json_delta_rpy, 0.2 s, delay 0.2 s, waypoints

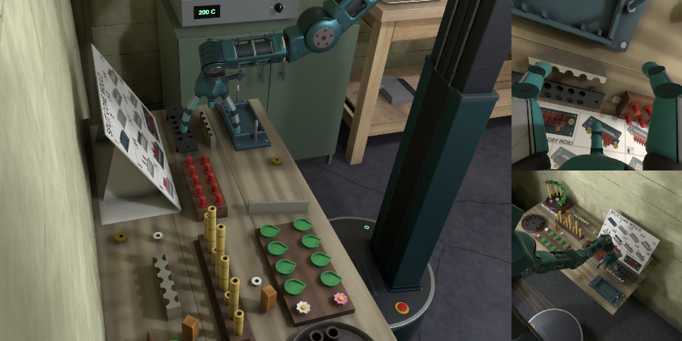R 560 -37 912, 2 0 -100, 10 100 0, 148, tips 0 -82 153, 71 41 153, -71 41 153. Base. Camera 671 1165 1741, -16 -75 -64, -99 16 6

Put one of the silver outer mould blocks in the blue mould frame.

{"arm": {"position": {"x": 2.5, "y": -16.2, "z": 1.9}, "rotation": {"roll": -0.3, "pitch": 0.2, "yaw": 10.3}, "grip": 0.78, "thumb": {"thumb_x": 0.0, "thumb_y": 14.6, "thumb_z": 0.1}, "index": {"index_x": -16.1, "index_y": -9.1, "index_z": 0.2}, "middle": {"middle_x": 16.1, "middle_y": -9.1, "middle_z": 0.2}}}
